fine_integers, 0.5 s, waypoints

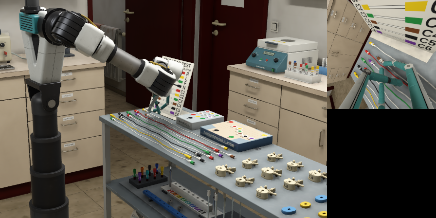R 613 93 48, 5 62 -79, -7 -78 -62, 40, tips 0 53 154, 11 7 200, -11 7 200. Base. Camera -838 -1829 763, 60 75 -28, 79 -62 2
61276,9255,4815,-24746,1068,-313,4009,0,5321,15411,1115,680,19957,-1116,679,19958,0,0,0

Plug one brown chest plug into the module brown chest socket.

62036,11512,1351,-24785,1037,-383,3959,0,5315,15410,1106,682,19962,-1106,682,19962,-1,16,-1
